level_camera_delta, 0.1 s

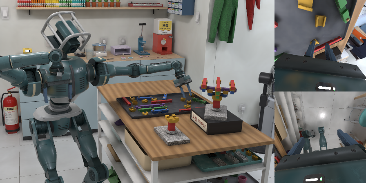R -373 527 1592, 0 100 0, -83 0 -55, 110. L 341 675 2151, 33 85 -41, 89 -42 -17, 33. Base. Camera 1551, 1 29 96, 100 -2 0

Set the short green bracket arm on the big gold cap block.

R500500500 L509500516494484505500 B500500500
